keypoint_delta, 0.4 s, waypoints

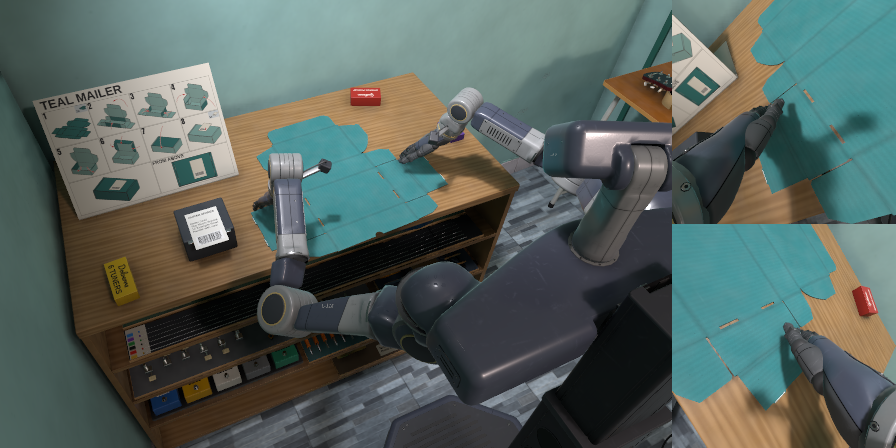R 272 987 1072, 23 95 -19, -72 30 63, 29, tips 56 104 74, 26 141 100, 4 154 101, -17 145 97, -40 122 85. L -107 988 872, 14 95 -27, 45 -30 -84, 29, tips 55 -104 74, 27 -141 100, 4 -155 100, -18 -145 97, -40 -123 85. Base. Camera 1839, 1 75 66, 100 -1 0

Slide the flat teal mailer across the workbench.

R526500445504497494498502500t500500500i501501498m501499502r500499501l500500500 L527501441499500503504498496t500500501i501497496m500503503r500501501l500500501 B500500500
